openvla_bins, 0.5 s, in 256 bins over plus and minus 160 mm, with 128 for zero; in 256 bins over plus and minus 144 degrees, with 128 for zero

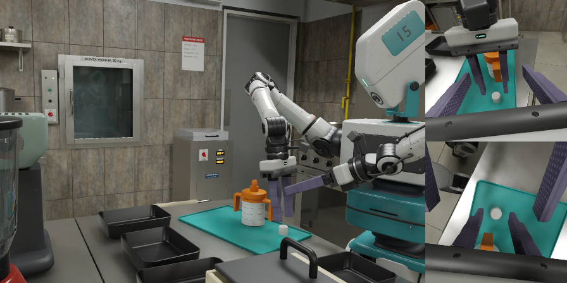R 207 215 1106, 10 99 2, -67 8 -74, 50. L 248 130 1083, -72 33 61, 63 -8 77, 104. Base. Camera 407, 3 -99 -13

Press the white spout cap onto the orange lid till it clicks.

128 140 129 128 128 128 100 128 128 128 128 128 128 207 128 128 128
